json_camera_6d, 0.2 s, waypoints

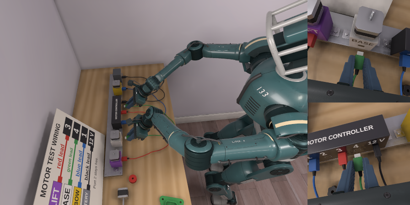R -141 14 1134, -65 53 55, -9 -77 63, 17. L -118 169 1003, -58 56 59, -10 -77 63, 17. Base. Camera 936, -2 -64 -77
{"right": {"position": [-0.141, 0.014, 1.134], "rotation": [-0.757, -0.361, -0.545, -0.088, -0.769, 0.633], "gripper": 0.017}, "left": {"position": [-0.118, 0.169, 1.003], "rotation": [-0.808, -0.306, -0.504, -0.102, -0.769, 0.631], "gripper": 0.017}, "base": [0.000, 0.000, 0.000]}

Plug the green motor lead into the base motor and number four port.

{"right": {"position": [-0.142, 0.015, 1.135], "rotation": [-0.757, -0.364, -0.542, -0.081, -0.771, 0.632], "gripper": 0.000}, "left": {"position": [-0.121, 0.171, 1.005], "rotation": [-0.808, -0.306, -0.504, -0.103, -0.769, 0.631], "gripper": 0.000}, "base": [0.000, 0.000, 0.000]}
